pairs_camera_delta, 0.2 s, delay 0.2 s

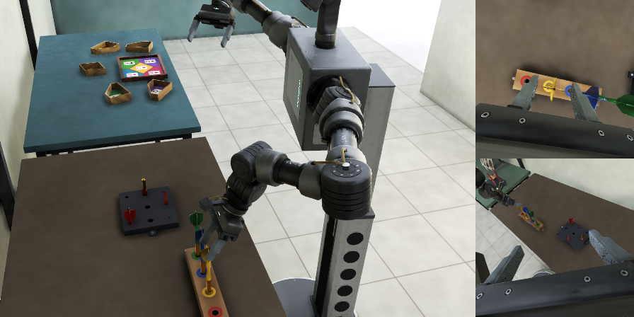R -100 -382 1597, -33 90 -29, -91 -23 34, 110. L -77 227 1268, -48 80 35, -29 -52 80, 53. Base. Camera 1077, 2 -84 -54

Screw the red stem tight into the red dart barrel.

R: position x=+0 y=+0 z=+0 | L: position x=-24 y=-57 z=+29 rotation rx=+4.8 ry=-4.1 rz=-2.5 | base forward=+0 left=+0 turn_left=+0.0
